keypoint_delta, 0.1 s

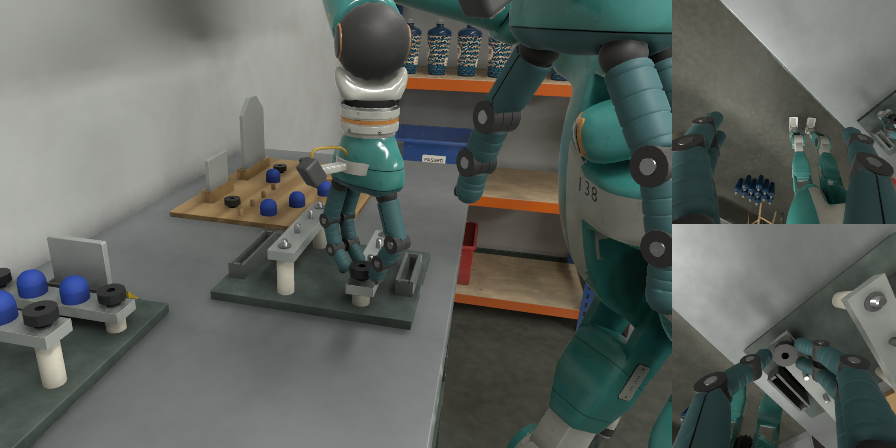R 35 265 561, 0 100 1, -64 -1 77, 24, tips 0 -22 145, 12 19 147, -12 20 147. L 121 105 280, 0 100 0, -42 0 91, 126, tips 0 75 145, 12 -74 147, -12 -74 147. Base. Camera 1180, 1 36 93, 100 -2 0

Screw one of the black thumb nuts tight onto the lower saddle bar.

R500500500515500511484500489t500498500i500503499m500502500 L500499500 B500500500
